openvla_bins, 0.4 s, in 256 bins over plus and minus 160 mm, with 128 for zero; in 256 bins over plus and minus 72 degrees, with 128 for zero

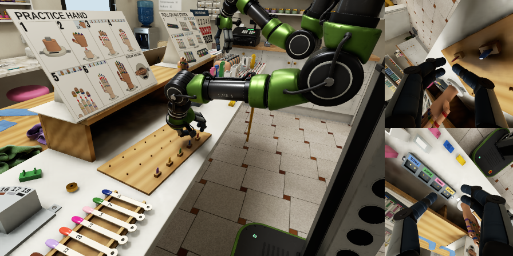R 142 -380 1088, -4 89 46, 43 43 -79, 45, tips 0 -31 146, 12 31 147, -12 31 147. L 15 5 819, 44 32 84, -78 60 19, 12, tips 0 15 145, 12 -14 146, -12 -14 146. Base. Camera 433, 4 -89 -46

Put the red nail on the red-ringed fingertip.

128 128 128 128 128 128 91 128 128 128 128 128 128 128 128 128 128 132 129 128 128 128 14 128 125 128 128 131 128 128 131 128 128 128 128
